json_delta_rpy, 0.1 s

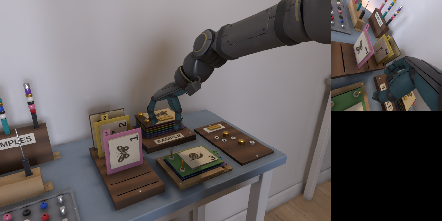R 523 -37 117, 0 0 -100, 87 49 0, 49, tips 13 9 105, 17 70 106, 4 71 105. Base. Camera 48 268 399, 77 -50 -40, -55 -84 -2

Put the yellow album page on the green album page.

{"arm": {"position": {"x": 14.9, "y": 12.0, "z": 13.0}, "rotation": {"roll": 0.0, "pitch": -0.1, "yaw": -4.3}, "grip": 0.34, "thumb": {"thumb_x": 0.0, "thumb_y": 2.4, "thumb_z": 0.1}, "index": {"index_x": 0.0, "index_y": -4.3, "index_z": 0.1}, "middle": {"middle_x": 0.0, "middle_y": -3.9, "middle_z": 0.1}}}
